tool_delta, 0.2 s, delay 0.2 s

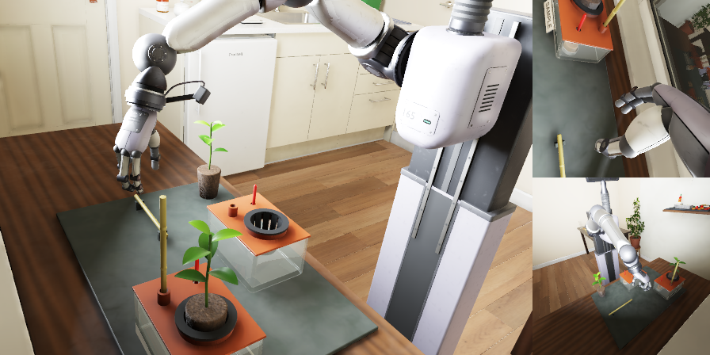R -172 372 677, 6 98 21, -31 22 -92, 52, tips 13 7 105, 20 71 105, 5 71 105, -8 34 56. Base. Camera 551, 5 46 88, 100 -10 0

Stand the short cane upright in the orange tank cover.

R434484527508509540501t500499500i500500500m500500500r500501500
